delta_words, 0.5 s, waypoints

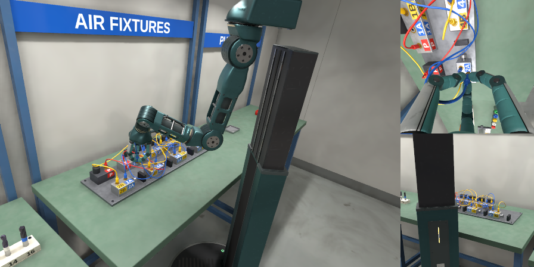R -206 565 922, -12 99 2, 32 6 -95, 6, tips 0 -11 151, 10 6 151, -9 5 150. Base. Camera 730, 5 41 91, 99 -12 0

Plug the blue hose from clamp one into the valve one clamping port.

R left 30 up 50 away 90 tipaway 1 cw 14 tipleft 3 open 15t500522486i473485479m525485480 B500500501
